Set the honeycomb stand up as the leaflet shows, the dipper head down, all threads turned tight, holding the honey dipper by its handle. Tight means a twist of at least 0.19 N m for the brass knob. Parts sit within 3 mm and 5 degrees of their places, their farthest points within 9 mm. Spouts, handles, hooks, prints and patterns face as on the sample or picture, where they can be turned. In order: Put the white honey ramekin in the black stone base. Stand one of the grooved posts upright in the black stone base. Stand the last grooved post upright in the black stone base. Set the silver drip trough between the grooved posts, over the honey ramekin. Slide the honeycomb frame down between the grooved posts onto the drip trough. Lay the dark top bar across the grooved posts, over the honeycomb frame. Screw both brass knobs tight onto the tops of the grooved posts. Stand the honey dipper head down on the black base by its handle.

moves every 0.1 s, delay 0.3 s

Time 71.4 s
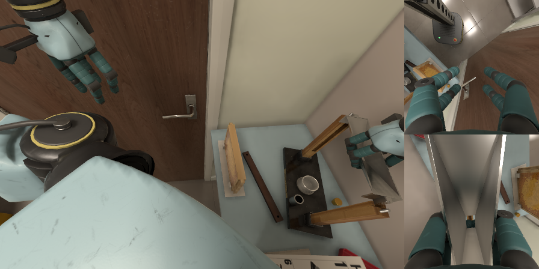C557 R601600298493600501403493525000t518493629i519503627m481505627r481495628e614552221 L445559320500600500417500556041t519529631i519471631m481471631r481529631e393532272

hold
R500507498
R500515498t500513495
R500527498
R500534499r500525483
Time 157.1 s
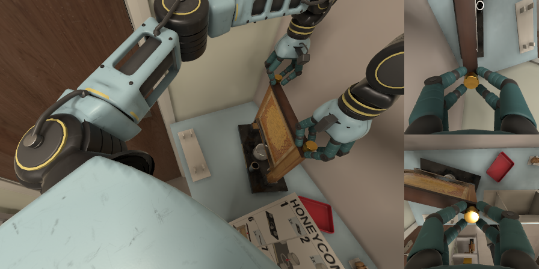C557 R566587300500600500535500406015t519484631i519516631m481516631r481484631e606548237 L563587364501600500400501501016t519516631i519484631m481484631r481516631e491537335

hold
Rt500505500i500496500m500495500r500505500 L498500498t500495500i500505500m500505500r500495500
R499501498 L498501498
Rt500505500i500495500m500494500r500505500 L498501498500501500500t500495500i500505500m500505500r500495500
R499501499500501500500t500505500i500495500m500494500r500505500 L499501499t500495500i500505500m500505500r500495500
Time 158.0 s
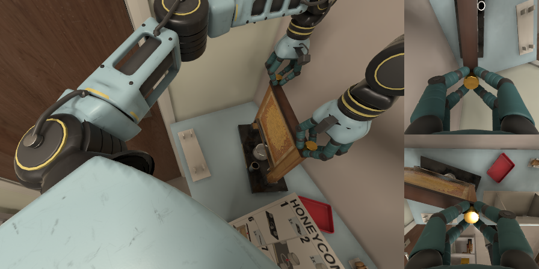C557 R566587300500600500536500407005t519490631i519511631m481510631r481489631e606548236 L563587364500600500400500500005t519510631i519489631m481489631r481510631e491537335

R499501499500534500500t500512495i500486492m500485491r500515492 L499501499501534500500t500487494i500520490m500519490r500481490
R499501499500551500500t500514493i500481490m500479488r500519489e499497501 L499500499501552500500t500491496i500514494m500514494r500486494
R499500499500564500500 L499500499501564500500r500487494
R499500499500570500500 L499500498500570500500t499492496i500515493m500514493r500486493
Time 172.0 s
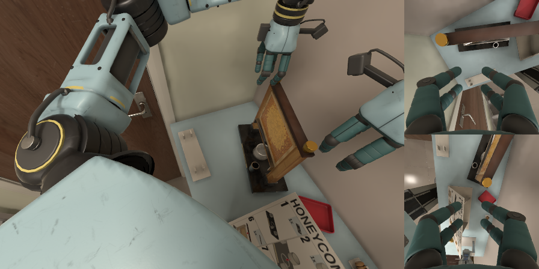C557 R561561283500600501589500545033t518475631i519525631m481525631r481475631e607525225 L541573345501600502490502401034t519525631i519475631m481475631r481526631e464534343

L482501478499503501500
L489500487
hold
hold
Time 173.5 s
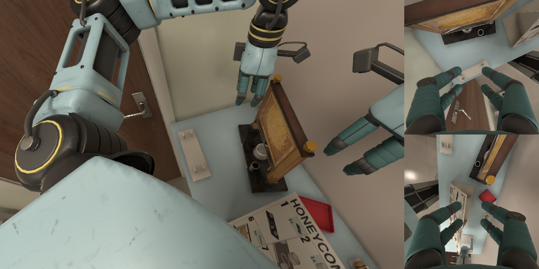C557 R560559282500600500588500548033t518475631i519525631m481525631r481475631e606525225 L529574331500600500483500401034t519525631i519475631m481475631r481526631e455535343

B501498490
B501495479
B502492467
B502490457
R503500496 B503488448
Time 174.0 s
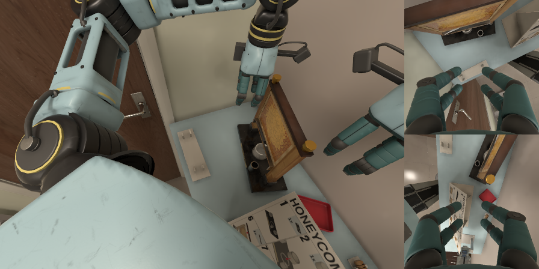C557 R560559282500600500588500548033t518475631i519525631m481525631r481475631e607525223 L529574330501600500483500401034t519525631i519475631m481475631r481526631e458535343

B503486439
B503484432
B503483427
B503483424
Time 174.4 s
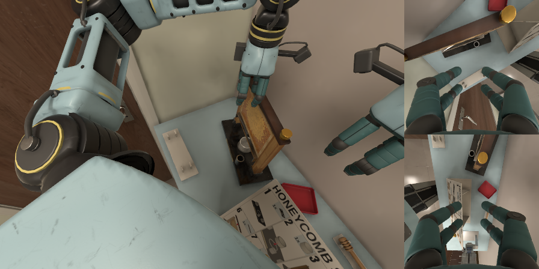C557 R560559282500600500588500548033t518475631i519525631m481525631r481475631e607525224 L530574330500600500483500401034t519525631i519475631m481475631r481526631e456535343

B504482422
B504482422
B503482423
B503483426
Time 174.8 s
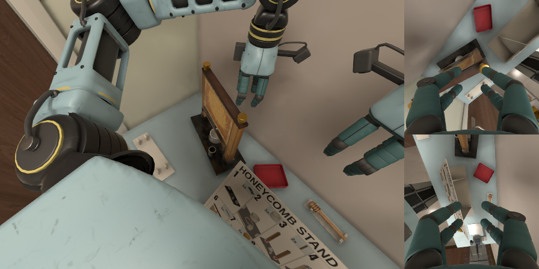C557 R560559282500600500588500548033t518475631i519525631m481525631r481475631e606525224 L529574330500600500483500401034t519525631i519475631m481475631r481526631e455535343

B503484431
B503486437
B503487445
B503489454
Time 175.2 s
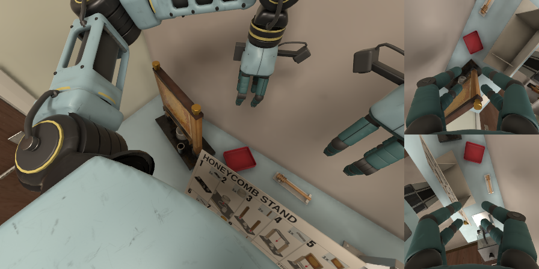C557 R560559282500600500588500548033t518475631i519525631m481525631r481475631e606525224 L529574330500600500483500401034t519525631i519475631m481475631r481526631e455535343

B502492464
B501495475
B500497486
hold
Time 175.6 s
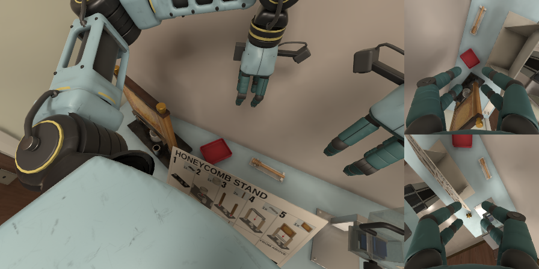C557 R560559282500600500588500548033t518475631i519525631m481525631r481475631e606525224 L529574330500600501483501401034t519525631i519475631m481475631r481526631e457535344

hold
hold
hold
hold
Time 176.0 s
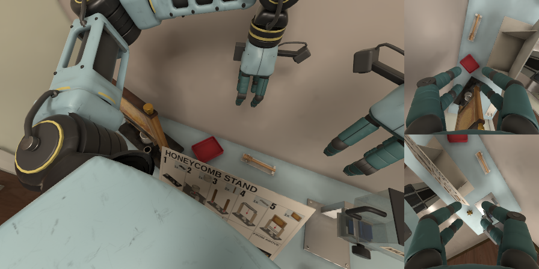C557 R560559282500600500588500548033t518475631i519525631m481525631r481475631e606525225 L529574330500600501483501401034t519525631i519475631m481475631r481526631e455535343

hold
hold
hold
hold
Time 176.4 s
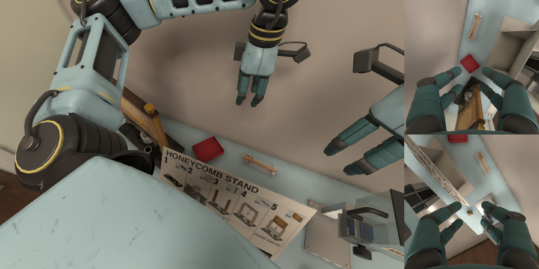C557 R560559282500600500588500548033t518475631i519525631m481525631r481475631e607525225 L529574331500600500483500401034t519525631i519475631m481475631r481526631e456535343

hold
hold
L504508497500501500500
L509517496500503500500
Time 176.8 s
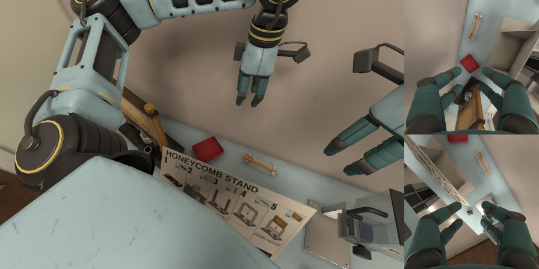C557 R560559282500600500588500548033t518475631i519525631m481525631r481475631e607525225 L529574330500600501483501401034t519525631i519475631m481475631r481526631e456535343

L517534493500505500500
L525547491500507500500
L530558489500508500500
L533562487500509500500
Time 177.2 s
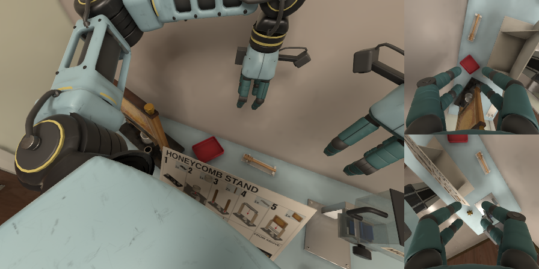C557 R560559282500600500588500548033t518475631i519525631m481525631r481475631e607525225 L532579330500600500480500402034t519525631i519475631m481475631r481526631e458537344

L534564487500509499500
L535565486500509499500e538523496
L535565487500509499500e538526494
L535565487501510499500e539526491
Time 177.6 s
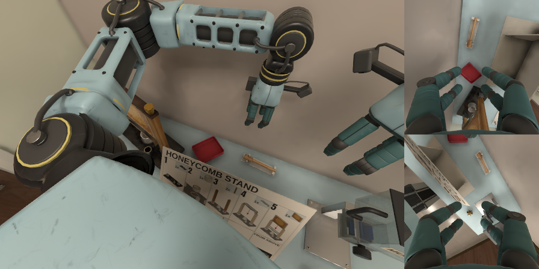C557 R560559282500600500588500548033t518475631i519525631m481525631r481475631e606525225 L540595327499600500473500404034t519525631i519475631m481475631r481526631e465542344

L534565487501510499500
L534565487501510498500
L532566488500509498500
L528566489500508499500
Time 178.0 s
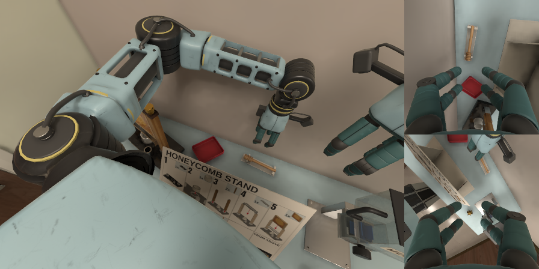C557 R560559282500600500588500548033t518475631i519525631m481525631r481475631e606525225 L552616323499600500463500407034t519525631i519475631m481475631r481526631e477550343

L521562492500507499500
L514554494501506499500
L507541496
L503528498
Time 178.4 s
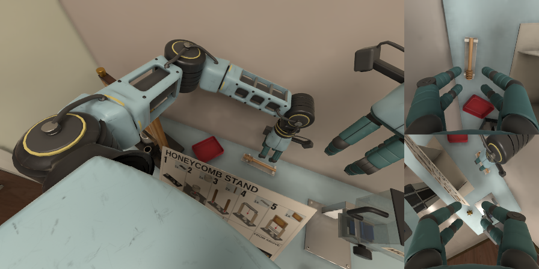C557 R560559282500600500588500548033t518475631i519525631m481525631r481475631e606524225 L562636320499600500454499411034t519525631i519475631m481475631r481526631e489560338

L501516499500501499500
L500508500500501499500
hold
hold
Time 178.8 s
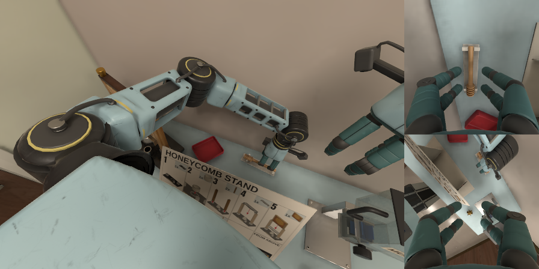C557 R560559282500600500588500548033t518475631i519525631m481525631r481475631e606524225 L565650319499600500450500413034t519525631i519475631m481475631r481526631e494568333

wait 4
L498499500
hold
hold
L499499500
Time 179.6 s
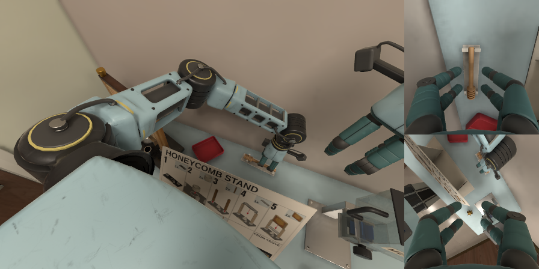C557 R560559282500600500588500548033t518475631i519525631m481525631r481475631e606524225 L565651319500600500450500413034t519525631i519475631m481475631r481526631e494568333

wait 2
L500506499t500496500i500504500m500505500r500495500
L501514500
L501522500m500504500
L501524499t500493498i500511497m500511497r500489497
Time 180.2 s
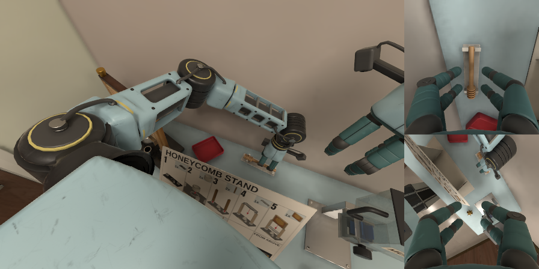C557 R560559282500600500588500548033t518475631i519525631m481525631r481475631e606524225 L565651319500600500450500413034t519525631i519475631m481475631r481525631e494568333

L500522499t500499500i500501500m500501500r500499500
L499517499i500499501
L499511500m500496501
hold
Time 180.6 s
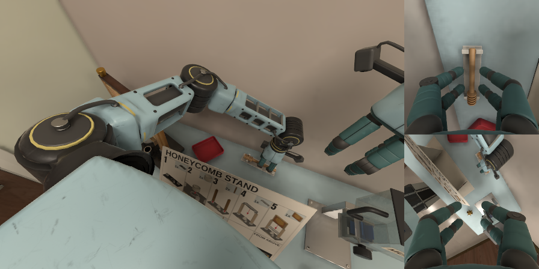C557 R560559282500600500588500548033t518475631i519525631m481525631r481475631e606524225 L565657319500600500450500413020t519518630i519482630m481483630r481517630e496572330

hold
hold
hold
L498499499t500496500i500505500m500504500r500496500
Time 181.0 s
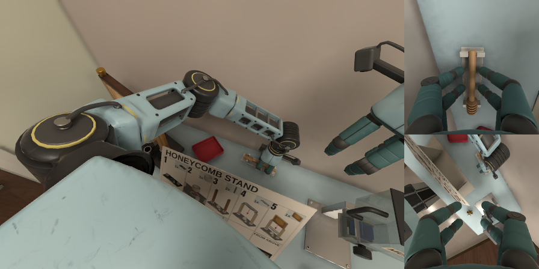C557 R560559282500600500588500548033t518475631i519525631m481525631r481475631e606524225 L565661319500600500450500413024t519520631i519480631m481480631r481520631e496574329

L498499498500499499500
Lt500496500i500505500m500504500r500496500
Lt500496500i500505500m500504500r500496500
Lt500496500i500505500m500504500r500496500
Lt500496500i500505500m500504500r500496500
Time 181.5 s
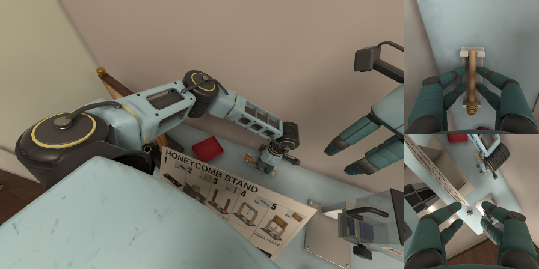C557 R560559282500600500588500548033t518475631i519525631m481525631r481475631e606524225 L565661319500600500450500413017t519517631i519483631m481483631r481517631e496574330

Lt500495500i500505500m500504500r500496500
Lt500501500i500500499m500504500r500495500
L499498500t500497498i500506497m500504498r500495498
L499491500t500492496i500514494m500511495r500489495
